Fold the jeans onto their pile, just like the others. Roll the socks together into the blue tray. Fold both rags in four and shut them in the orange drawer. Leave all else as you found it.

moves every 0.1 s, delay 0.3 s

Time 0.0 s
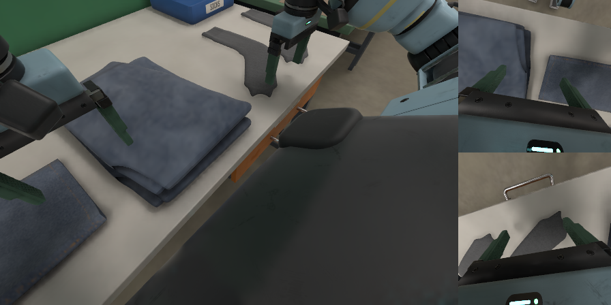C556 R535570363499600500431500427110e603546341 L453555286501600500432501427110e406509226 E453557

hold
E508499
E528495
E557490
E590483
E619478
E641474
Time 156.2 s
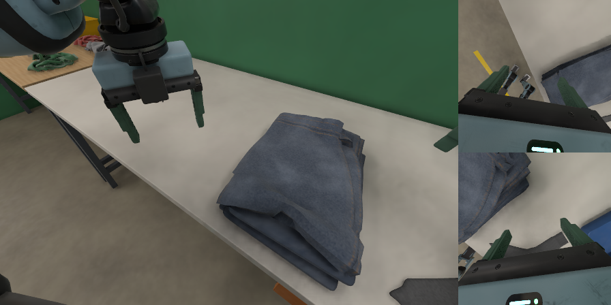C544 R604552323502599514581490557100e632524248 L474550320501600509594496535100e401515302 E510545

B500498500
B499494499
B497489499
B496485499
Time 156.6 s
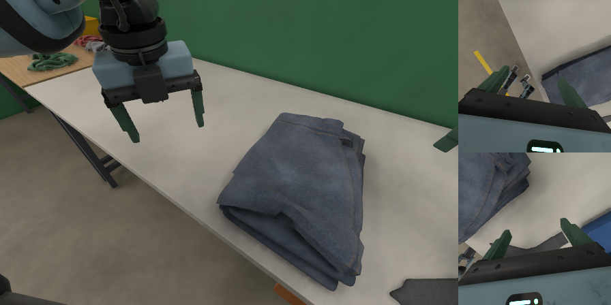C544 R604552323502599514581490557100e633524248 L474550320502600509594496535100e401515302 E510545

B495481498
B494477497
B493473497
L501500499 B493470497
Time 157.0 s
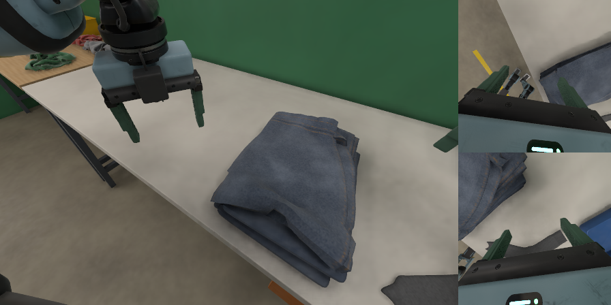C544 R604552323502599514581490557100e634524248 L475550320502600509594496535100e402515301 E510545

B492468497
B491466497
B491464496
B491463496
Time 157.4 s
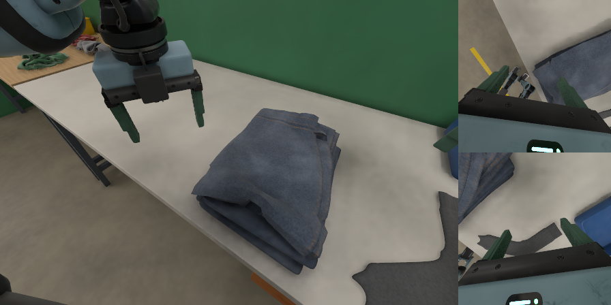C544 R604552323502599514581490557100e634524247 L475550320501600509594496535100e403515301 E510545

B491462496
B490461496
B490462496
B491463496
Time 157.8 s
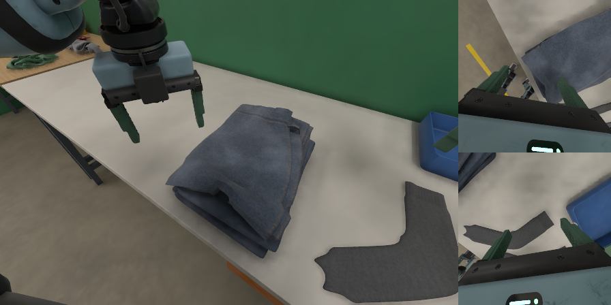C544 R604552323502599514581490557100e634524247 L474550320501600509594496535100e403515301 E510545

B491464496
B492466497
B492468497
B493471497
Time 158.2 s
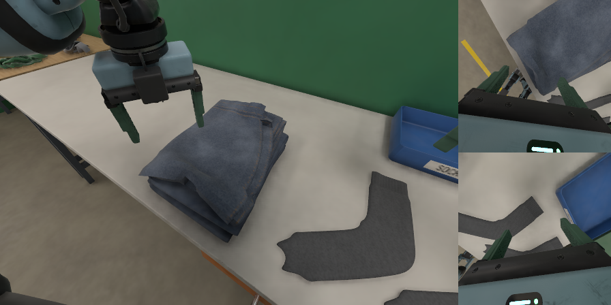C544 R604552323502599514581490557100e634524247 L474550320501600509594496535100e403515301 E510545

B493474497
B494478498
B496482498
B497486499
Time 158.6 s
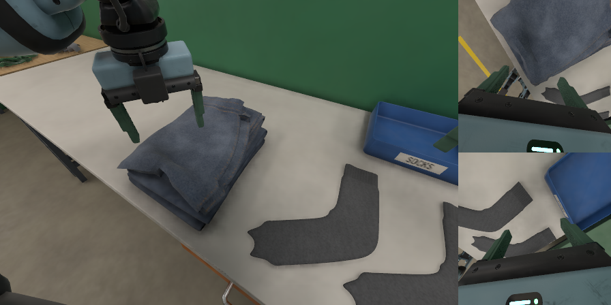C544 R604552323502599514581490558100e633524248 L474550320501600509594496535100e402515301 E510545

B498490499
B498495499
hold
B500499500
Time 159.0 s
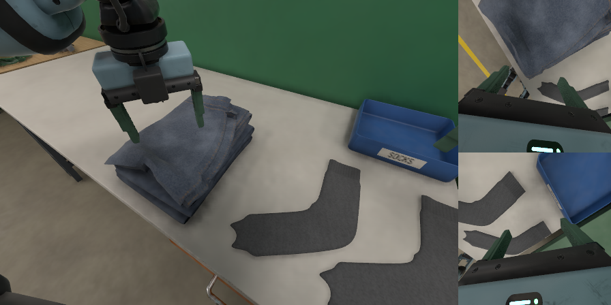C544 R604552323502599514581490558100e633524248 L474550320501600509594496535100e401515302 E510545

B500498500
B500497500
B499496500
B499495500
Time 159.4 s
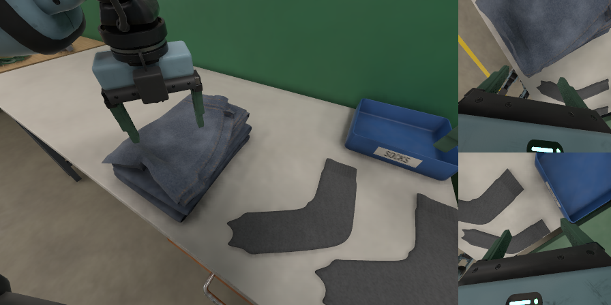C544 R604552323502599514581490557100e633524248 L475550320502600509594495535100e402515302 E510545

B498495499
B498494499
B498493499
B498493500
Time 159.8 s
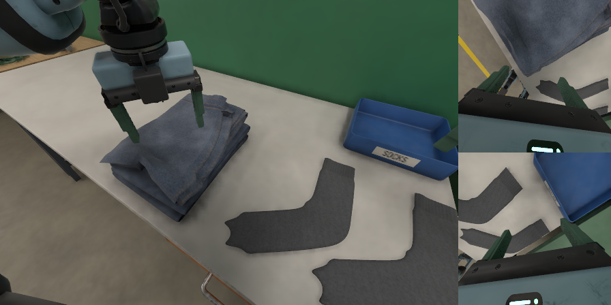C544 R604552323502599514581490557100e633524248 L475550320502600509594496535100e401515302 E510545

B498492499
B498491499
B498491499
B498491499
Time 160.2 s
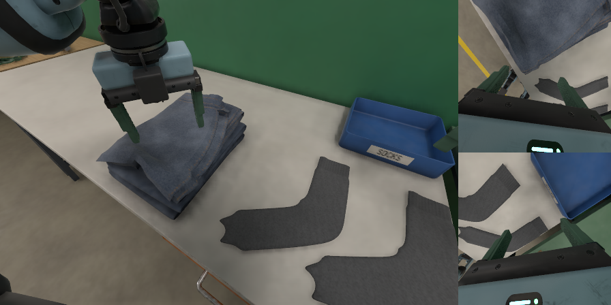C544 R604552323502599514581490558100e633524248 L474550320501600509594496535100e401515302 E510545

B498490499
B498490499
B497489499
B497489499
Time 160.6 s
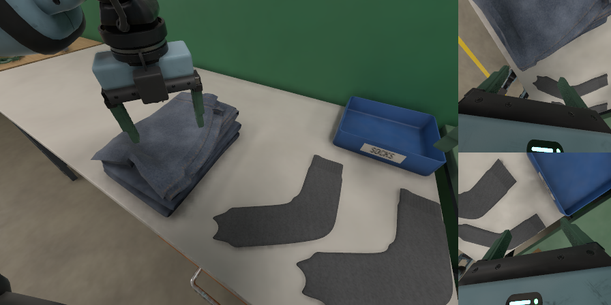C544 R604552323502599514581490557100e633524248 L475550320501600509594496535100e402515302 E510545

B497489499
B497490499
B498490499
B498490499
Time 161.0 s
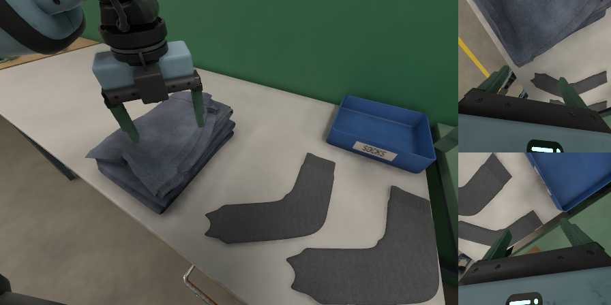C544 R604552323502599514581490557100e633524248 L474550320501600509594496535100e402515302 E510545

B498490499
B497490499
B497491499
B498491499
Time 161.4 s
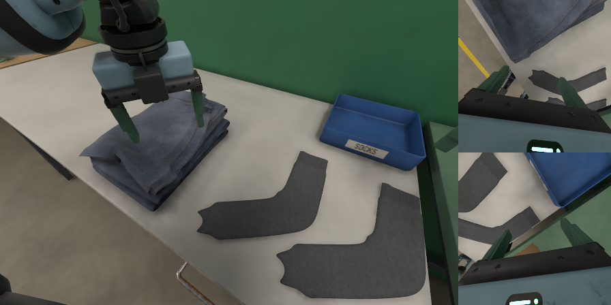C544 R604552323502599514581490557100e633524248 L475550320501600509594496535100e402515302 E510545

B498492499
B498493499
B498493499
B499494500
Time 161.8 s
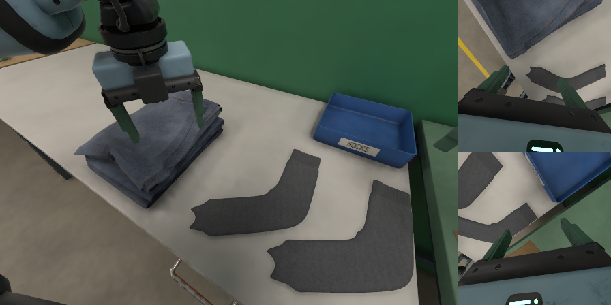C544 R604552323502599514581490557100e633524248 L475550320502600509594496535100e402515302 E510545

B499495500
B499496499
B499496499
hold
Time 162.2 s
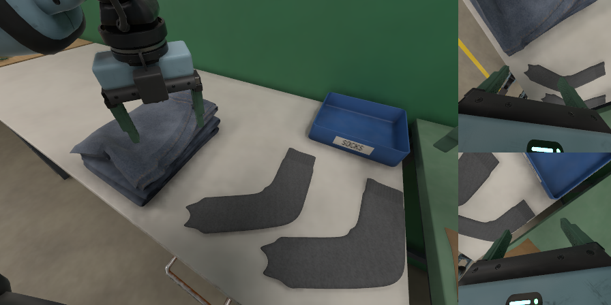C544 R604552323502599514581490557100e632524248 L474550320501600509594496535100e401515302 E510545

B500498500
hold
hold
hold
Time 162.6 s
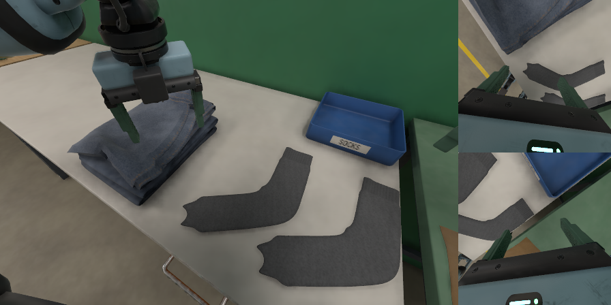C544 R604552323502599514581490558100e632524248 L474550320501600509594496535100e401515302 E510545

hold
hold
hold
hold
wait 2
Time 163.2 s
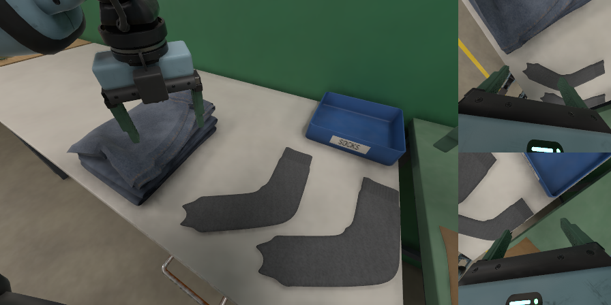C544 R604552323502599514581490557100e632524248 L474550320501600509594496535100e401515302 E510545

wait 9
L492503506500505500493
L485506513500511501486
L481508516500513501500
L481508516500513500492
L482508516500513500500
L482508516501513501493
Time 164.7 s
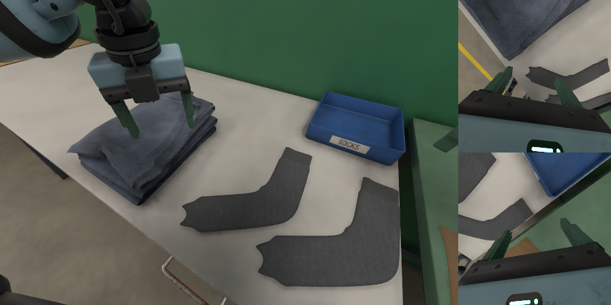C544 R604552323502599514581490557100e632524248 L469552325502600509597496523086e397518301 E510545

L481508515501513501500
L481508515500513501493
L482507516500513501500
L482508516500513501493
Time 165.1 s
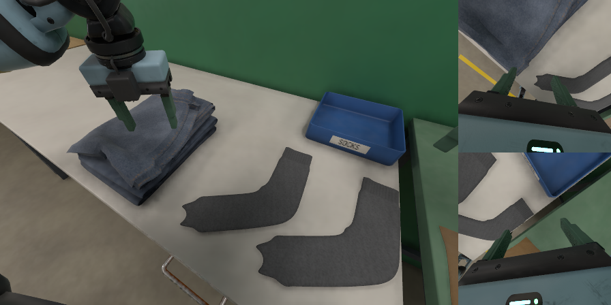C544 R604552323502599514581490557100e632524248 L461555331503600509600497503071e392522299 E510545

L482508515500513501500
L482508515500513500492
L481508516501513500500
L481507515501513501493
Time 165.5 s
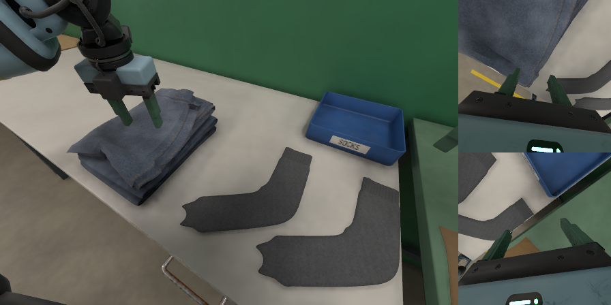C544 R604552323502599514581490557100e632524248 L454559338503600508599498483057e388526297 E510545

L482507515500513501500
L482508515500513501493
L482508516500513501500e495501496
L482507514500512501500
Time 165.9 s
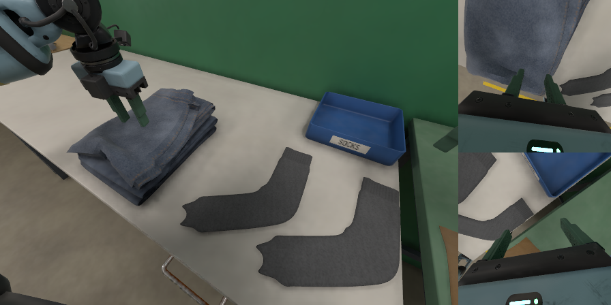C544 R604552323502599514581490557100e632524248 L446562345504600508593499464042e385529296 E510545

L489504509501508500500
hold
hold
hold
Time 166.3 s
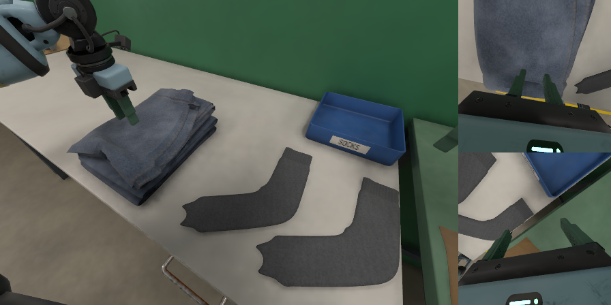C544 R604552323502599514581490558100e632524248 L439565350505600507586500450035e383530294 E510545

L498512500
L495523500
L493527499
L493523497
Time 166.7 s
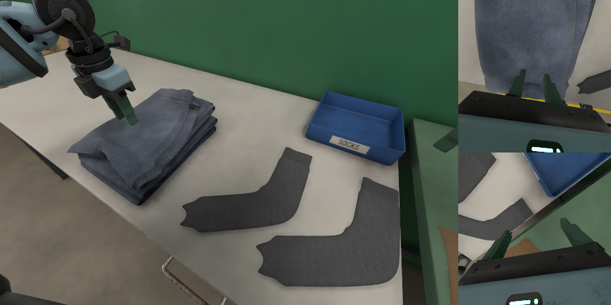C544 R604552323502599514581490557100e632524248 L439566350505600508586500449035e383531294 E510545

L494518495
L494513493
L493509491
L491505489
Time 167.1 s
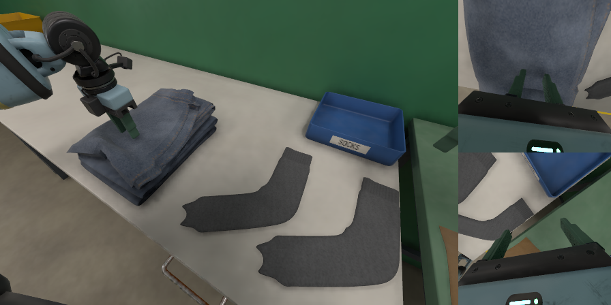C544 R604552323502599514581490558100e632524248 L436576349505600508586500449035e380535292 E510545

L489503485
L488502482
L489503481
L489503482
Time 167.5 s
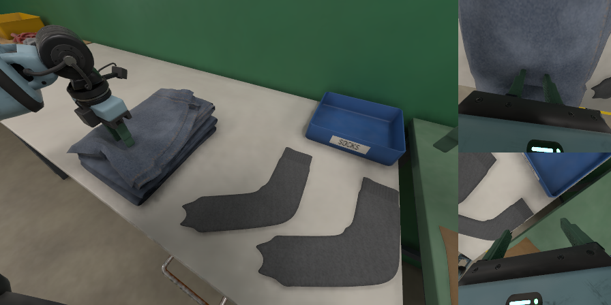C544 R604552323502599514581490557100e632524248 L432579344505600508586500449035e375536287 E510545

L490503484
L490503485
L491503485
L491504485
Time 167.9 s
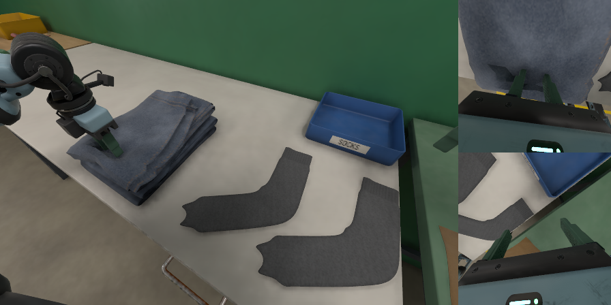C544 R604552323502599514581490558100e632524248 L428580337505600508586500449035e370538281 E510545

L491504486
L492504486
L492503487
L492501487
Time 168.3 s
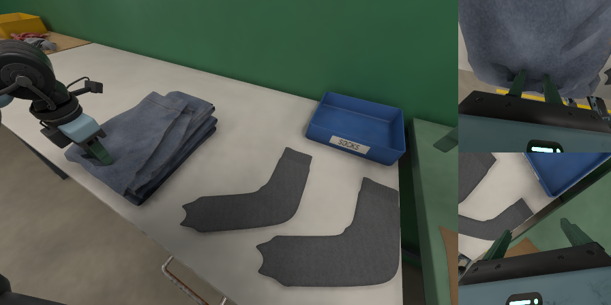C544 R604552323502599514581490557100e632524248 L424581331505600509586500449035e366538275 E510545

L491494487
L491486488
L492478490
L494474493
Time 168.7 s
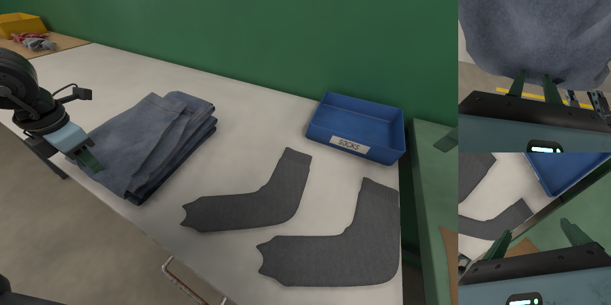C544 R604552323502599514581490558100e632524248 L421581325505600508586500449035e363539270 E510545

L499474500
Re500501500 L504476507e507490512
L509477515
L513476522
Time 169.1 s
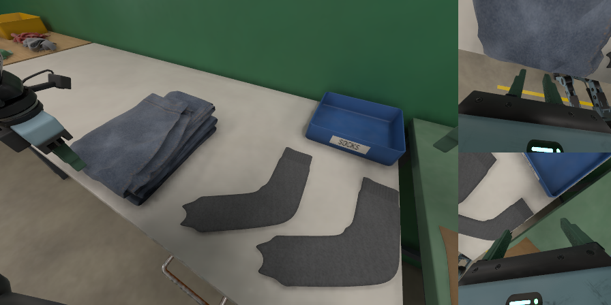C544 R604552323502599514581490557100e632524248 L418571323505600508586500449035e362537268 E510545

L518477530
L520479533
L513487522
L505495508
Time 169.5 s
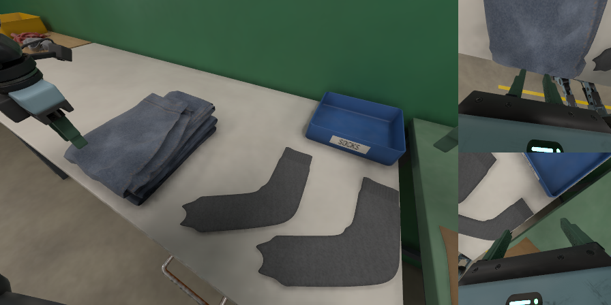C544 R604552323502599514581490557100e632524248 L423560331505600508586500449035e368532278 E510545

hold
L499500499500500500500
hold
L501501503500500500507
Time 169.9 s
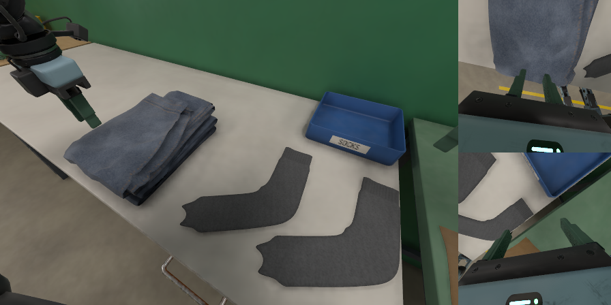C544 R604552323502599514581490558100e632524248 L427557337505600508586500449035e373530284 E510545

L506502518
L512503533501500500513e520495521
L515503541e523494522
L515503541501500500507
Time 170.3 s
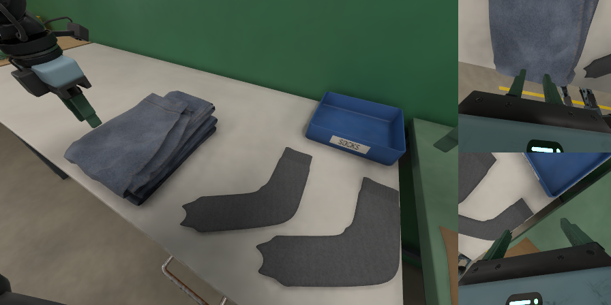C544 R604552323502599514581490557100e632524248 L428557340505600508586500449042e374530286 E510545

L514503541502500499500
L514504541502500499507
L514504542
L515503542501500500506
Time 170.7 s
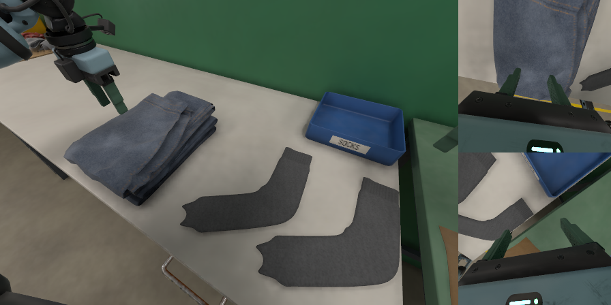C544 R604552323502599514581490557100e632524248 L434558358506599509586500449055e386528296 E510545

L515503541502500500500
L514503541502500500507
L513503538502500500500
L512503534
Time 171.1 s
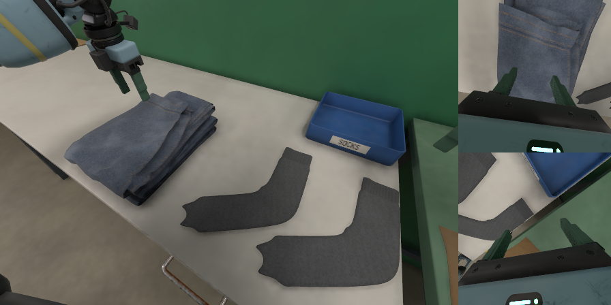C544 R604552323502599514581490557100e632524248 L440560375506599510586499449068e401527305 E510545

L509502526
L505501514501500500500
hold
hold
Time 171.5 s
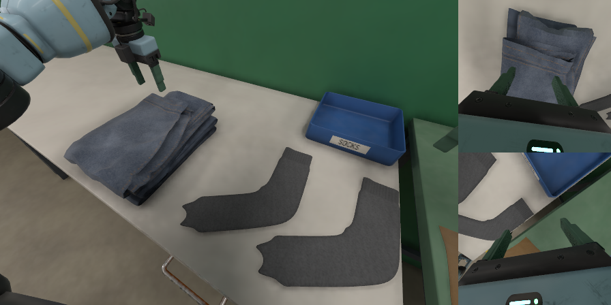C544 R604552323502599514581490557100e632524248 L445561389507599511586500449075e421526312 E510545

hold
L503505497504500498505
L505510493508500495500
L504513491510500494500
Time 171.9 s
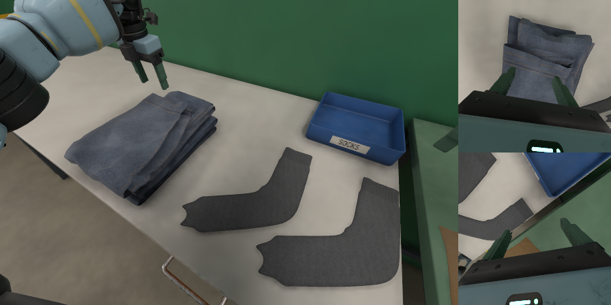C544 R604552323502599514581490558100e632524248 L445561391507599512586500449075e423526312 E510545

L506513491511500493500
L507514493511500493500
L505514496511500492500
L503515498509501494500
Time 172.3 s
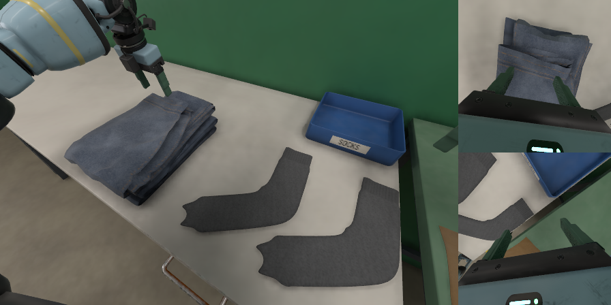C544 R604552323502599514581490558100e633524248 L448566387514596525586501449080e405532308 E510545

L501517499e488508494
L501517499501500499500e495505498
L500514500
L500510501
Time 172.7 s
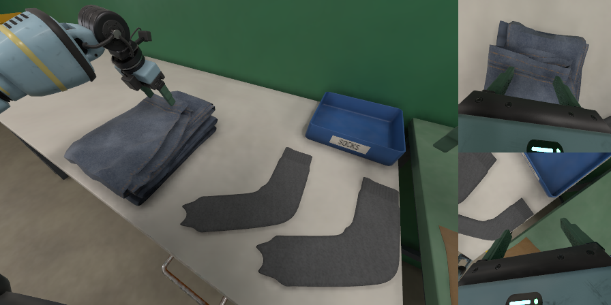C544 R604552323502599514581490557100e633524248 L449572386521591536586501449080e396537304 E510545

L501504502
L503501504
L504500507
L505500510
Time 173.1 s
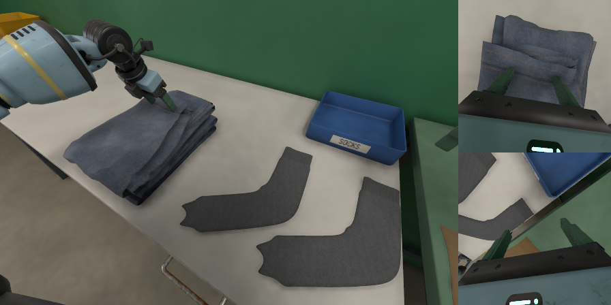C544 R604551323502599514581490557100e632524248 L449576386521591537586500449080e395538303 E510545

L506500512
L508499514
L509499516
L507500513
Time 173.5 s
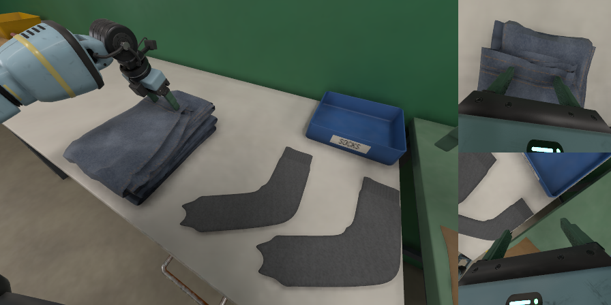C544 R604552323502599514581490557100e632524248 L451576390521591536586500449080e399538306 E510545

hold
L500500502
hold
L500500500
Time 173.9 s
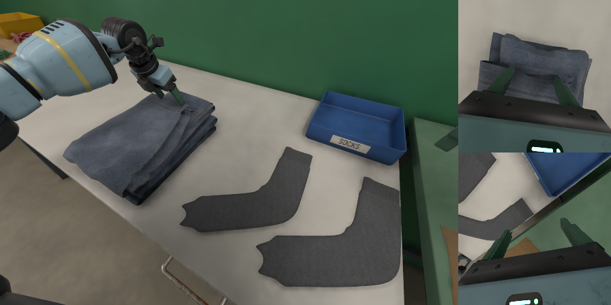C544 R604552323502599514581490558100e632524248 L454576395521591536586500449080e406537308 E510545

L498498498499496499497
L492495496497489498500
L488493494496484498497
L487492493496482498500
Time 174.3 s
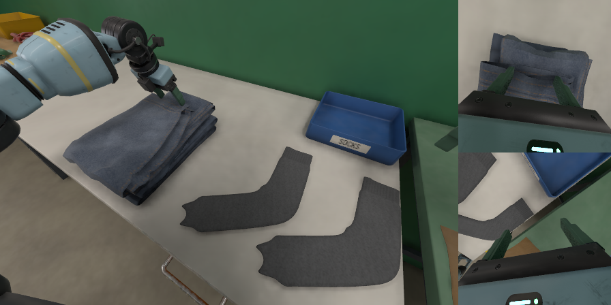C544 R604552323502599514581490558100e632524248 L454575395521591536587499451077e405537308 E510545

L488492492495482497500
L488492492495482497500
L488492492496483498497
L489492492496483498500
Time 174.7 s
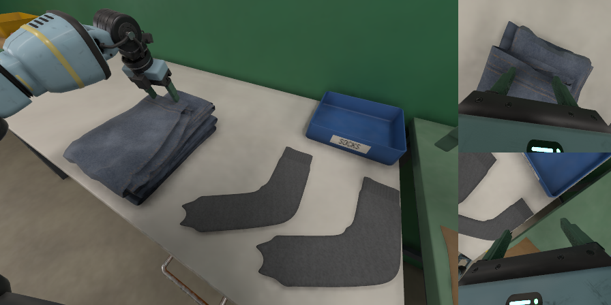C544 R604552323502599514581490558100e632524248 L448572392516592535596493475074e403535307 E510545

L489492493495482497500
L488492493495482497500
L487492492496483498496
L488493492496483498500
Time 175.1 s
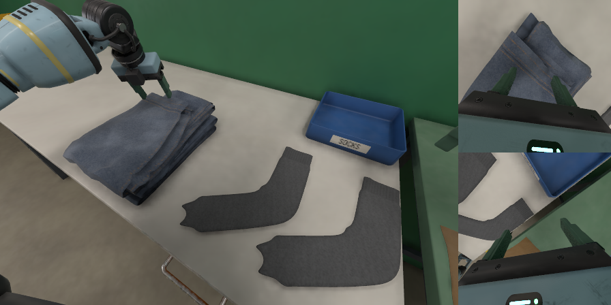C544 R604552323502599514581490557100e632524248 L444569388511594532599488501071e400533306 E510545

L489493492495483498500
L489492492495482497500
L491493494497486498500e497492497
L495497497
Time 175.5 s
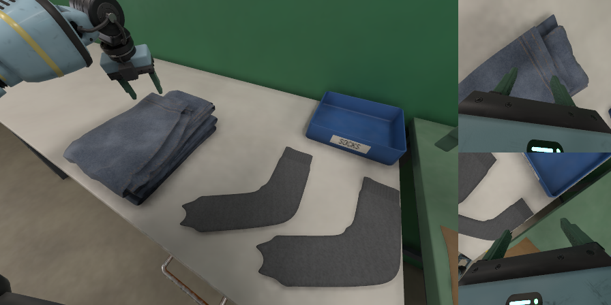C544 R604552323502599514581490557100e632524248 L438566385506596528595486527067e399531305 E510545

L499500499499499500503
hold
L500500500500500500495
L500500500
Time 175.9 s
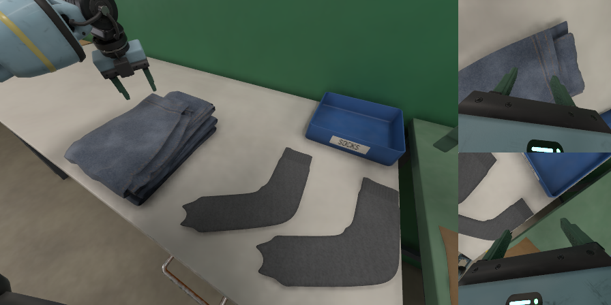C544 R604552323502599514581490557100e632524248 L436565384505597526591485540070e398530304 E510545

hold
hold
hold
L500500500 B500500496
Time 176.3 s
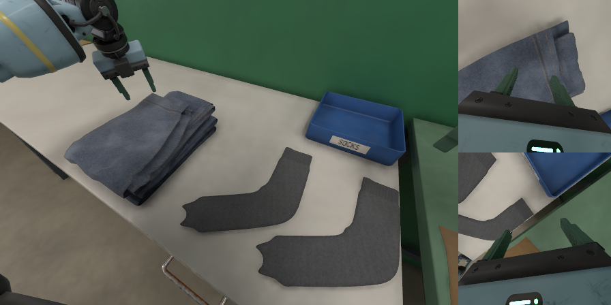C544 R604552323502599514581490557100e632524248 L436565384505597526591485540065e398530304 E510545

B500501483
B500502466
B500503450
B500504440
B500505435
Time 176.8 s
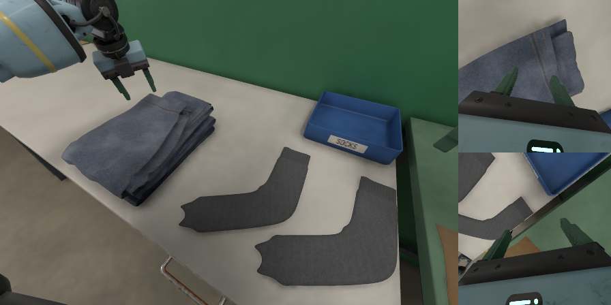C544 R604552323502599514581490557100e633524246 L436565384505597526591485540065e399530306 E510545

B501504436
B501504444
B500503457
B500502473
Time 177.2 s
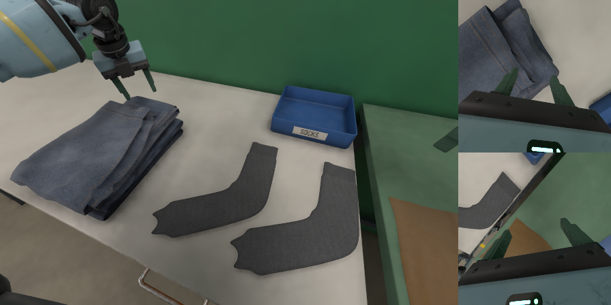C544 R604552323502599514581490557100e633524245 L436565384505597526591485540065e400530307 E510545

hold
hold
hold
hold
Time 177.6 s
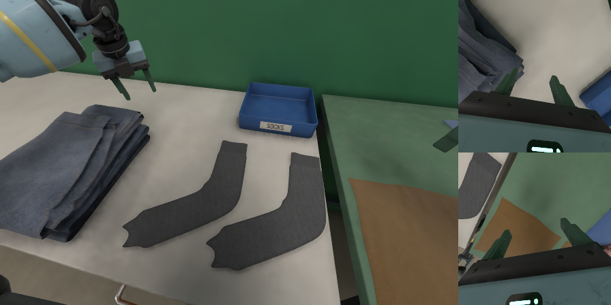C544 R604552323502599514581490558100e632524248 L436565384505597526591485540065e398530304 E510545

hold
L490501497497493500503
L480502494495487500497
L475502492494484500500
